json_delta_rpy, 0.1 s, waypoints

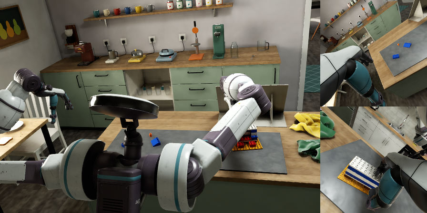R 793 -342 102, -1 0 -100, -97 -24 1, 28, tips 24 24 133, 25 90 131, 9 55 93. L 357 461 395, 1 0 -100, -100 1 -1, 119, tips 21 14 152, 30 -130 154, 6 -130 154. Base. Camera -707 -433 962, 85 31 -42, 28 -95 -13

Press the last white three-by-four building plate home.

{"right": {"position": {"x": 2.8, "y": -0.9, "z": -16.9}, "rotation": {"roll": -0.1, "pitch": -1.4, "yaw": -0.1}, "grip": 0.25, "thumb": {"thumb_x": 0.1, "thumb_y": 0.3, "thumb_z": 0.0}, "index": {"index_x": -1.6, "index_y": 4.4, "index_z": 5.9}, "middle": {"middle_x": 0.0, "middle_y": 0.1, "middle_z": 0.2}}, "left": {"position": {"x": 3.8, "y": -1.7, "z": -0.1}, "rotation": {"roll": 0.1, "pitch": 0.3, "yaw": 0.4}, "index": {"index_x": 0.0, "index_y": 0.1, "index_z": 0.0}, "middle": {"middle_x": 0.0, "middle_y": 0.1, "middle_z": 0.0}}, "base": {"forward": 0.0, "left": -0.2, "turn_left": 0.0}}
